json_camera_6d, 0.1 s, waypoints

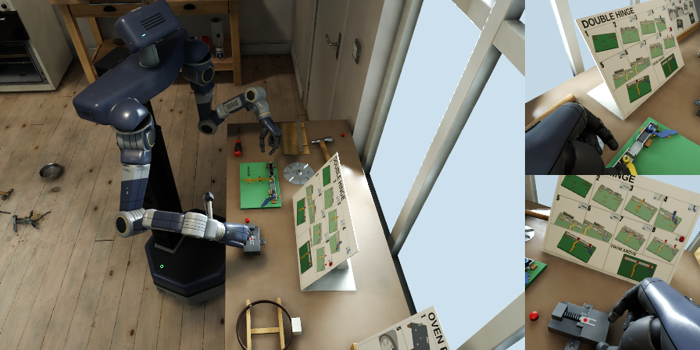R -84 211 1300, 2 35 94, 100 3 -3, 15, tips 15 26 124, 15 68 125, 6 44 74, -10 40 66, -21 39 59. L 20 -101 1554, -23 92 32, -90 -33 30, 9, tips 15 -30 124, 15 -64 125, 7 -44 74, -10 -40 66, -22 -39 60. Base. Camera 2077, 0 -68 -74
{"right": {"position": [-0.084, 0.211, 1.300], "rotation": [0.038, -0.935, 0.352, 0.999, 0.030, -0.030], "gripper": 0.015, "thumb": [0.015, 0.026, 0.124], "index": [0.015, 0.068, 0.125], "middle": [0.006, 0.044, 0.074], "ring": [-0.010, 0.040, 0.066], "little": [-0.021, 0.039, 0.059]}, "left": {"position": [0.020, -0.101, 1.554], "rotation": [-0.379, 0.221, -0.899, -0.897, -0.326, 0.298], "gripper": 0.009, "thumb": [0.015, -0.030, 0.124], "index": [0.015, -0.064, 0.125], "middle": [0.007, -0.044, 0.074], "ring": [-0.010, -0.040, 0.066], "little": [-0.022, -0.039, 0.060]}, "base": [0.000, 0.000, 0.000]}

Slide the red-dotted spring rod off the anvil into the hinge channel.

{"right": {"position": [-0.049, 0.206, 1.332], "rotation": [-0.032, -0.856, 0.517, 0.999, -0.023, 0.024], "gripper": 0.012, "thumb": [0.015, 0.027, 0.124], "index": [0.015, 0.067, 0.125], "middle": [0.006, 0.044, 0.074], "ring": [-0.011, 0.040, 0.066], "little": [-0.021, 0.039, 0.059]}, "left": {"position": [0.040, -0.159, 1.594], "rotation": [-0.355, 0.139, -0.925, -0.897, -0.330, 0.295], "gripper": 0.009, "thumb": [0.015, -0.031, 0.124], "index": [0.015, -0.064, 0.125], "middle": [0.006, -0.044, 0.073], "ring": [-0.010, -0.040, 0.066], "little": [-0.021, -0.040, 0.058]}, "base": [0.000, 0.000, -0.001]}
